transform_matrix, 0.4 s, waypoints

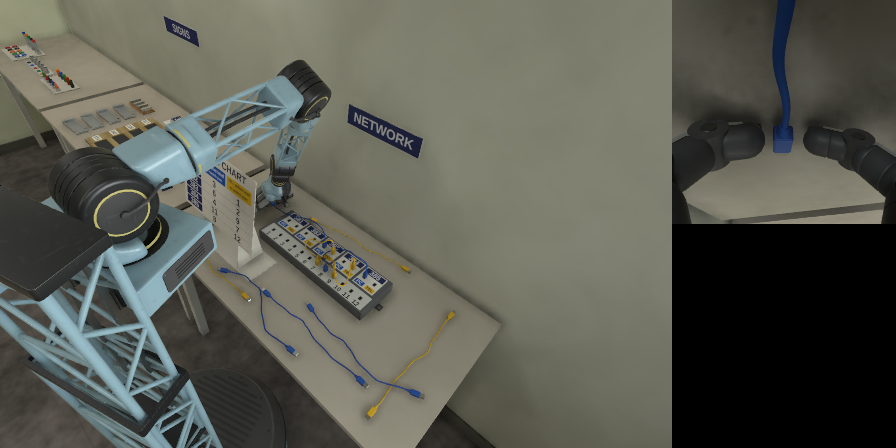R 770 131 6, 17 32 -93, -80 59 5, 27, tips 0 -26 157, 30 124 158, 0 24 160, -30 123 158. Base. Camera -250 -558 1050, 68 26 -69, 41 -91 6
matrix: -0.569 -0.804 0.173 0.770 -0.740 0.592 0.320 0.131 -0.360 0.054 -0.932 0.006; gripper: 0.027; thumb: 0.000 -0.026 0.157; index: 0.030 0.124 0.158; middle: 0.000 0.024 0.160; ring: -0.030 0.123 0.158
base: 0.000 0.000 0.000

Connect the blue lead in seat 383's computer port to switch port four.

matrix: -0.571 -0.803 0.171 0.770 -0.738 0.593 0.321 0.130 -0.359 0.057 -0.932 0.003; gripper: 0.025; thumb: 0.000 -0.025 0.159; index: 0.030 0.125 0.156; middle: 0.000 0.022 0.160; ring: -0.030 0.126 0.156
